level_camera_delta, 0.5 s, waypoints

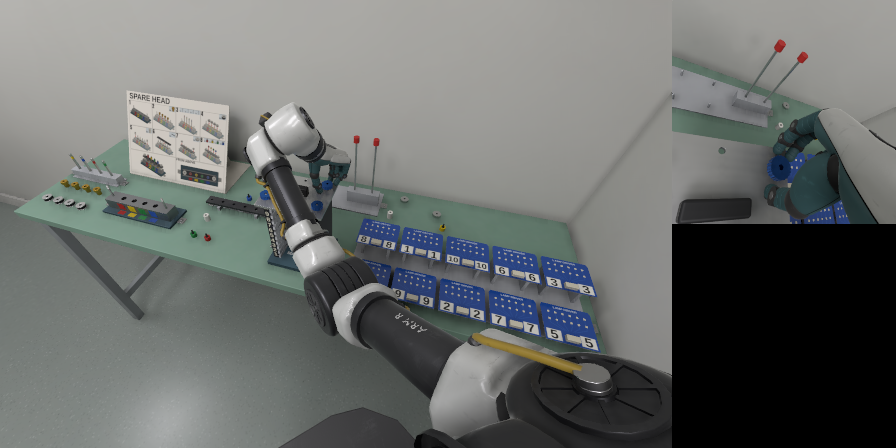R -21 469 599, 0 100 0, 66 0 75, 34, tips 15 22 125, 25 70 126, 6 71 125, -10 41 57, -22 41 51. Base. Head -28 45. Camera 713, 0 71 70, 100 0 0

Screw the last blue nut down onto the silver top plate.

R501500501499375500499t500501500i499501500m501501500r500499507l501498508 B500500500
